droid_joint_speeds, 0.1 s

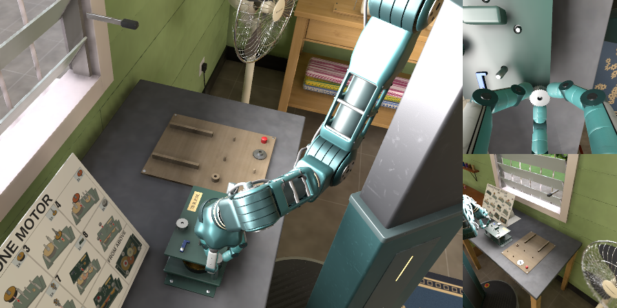R joints -115 13 100 -43 -108 -102, -10 379 94, 0 0 -100, -93 -37 0, 22, tips 0 -19 153, 17 10 152, -17 10 152. Torso joints 739. Base. Camera -456 617 892, 63 -34 -70, -40 -91 9

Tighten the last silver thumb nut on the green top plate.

[0.12, -0.36, 0.47, 0.64, 1.13, -1.61, 0.83, 0.000, 0.000, 0.000, 0.010, 0.006, -0.006, 0.000, 0.000, 0.000, 0.000, 0.000, 0.000, 0.00]
